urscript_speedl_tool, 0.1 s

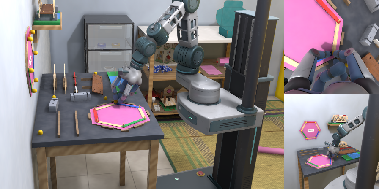R -71 628 1490, -39 92 -5, -14 0 99, 19, tips 0 -18 158, 20 0 158, 0 20 157, 24 0 98. Camera 1442, 2 38 93, 100 -4 0

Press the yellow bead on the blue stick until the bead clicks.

speedl(in_tool([-0.008, -0.001, 0.027, 0.00, 0.00, 0.00]), a=5)
rq_move(224)
set_thumb([0.000, 0.000, 0.000])
set_index([0.000, 0.000, 0.000])
set_middle([0.000, 0.000, 0.000])
set_ring([0.000, 0.000, 0.000])
